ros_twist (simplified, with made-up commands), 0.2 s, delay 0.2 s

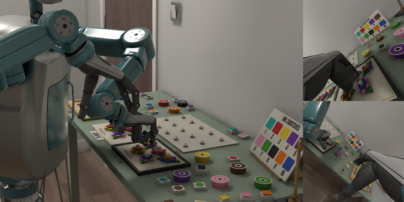R 361 -324 264, 0 0 -100, 86 50 0, 96, tips 15 -12 123, 21 106 124, 4 106 125. L 426 5 60, 26 22 -94, -72 -60 -34, 0, tips 21 -44 80, 18 -46 124, 6 -44 74. Base. Camera 562 -1302 564, -10 96 -27, 99 10 0

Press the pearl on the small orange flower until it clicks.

right_twist: {linear: {x: 0.000, y: 0.000, z: 0.000}, angular: {x: 0.00, y: 0.00, z: 0.00}}
right_gripper: {position: 0.096}
right_thumb: {thumb_x: 0.000, thumb_y: 0.000, thumb_z: 0.000}
right_index: {index_x: 0.000, index_y: 0.000, index_z: 0.000}
right_middle: {middle_x: 0.000, middle_y: 0.000, middle_z: 0.000}
left_twist: {linear: {x: 0.061, y: 0.000, z: -0.034}, angular: {x: 0.00, y: 0.00, z: 0.00}}
left_gripper: {position: 0.000}
left_thumb: {thumb_x: 0.000, thumb_y: 0.000, thumb_z: 0.000}
left_index: {index_x: 0.000, index_y: 0.000, index_z: 0.000}
left_middle: {middle_x: 0.000, middle_y: 0.000, middle_z: 0.000}
cmd_vel: {linear: {x: 0.000, y: 0.000}, angular: {z: 0.00}}
